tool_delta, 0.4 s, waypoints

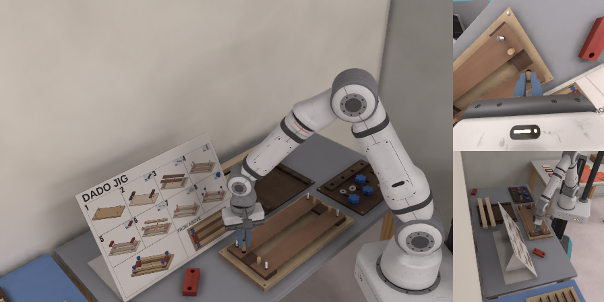R 12 999 1044, 0 100 0, -98 0 -21, 10. Base. Camera 1922, -2 55 84, 100 4 0

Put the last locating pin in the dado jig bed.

R500500511500500500490 B500500500
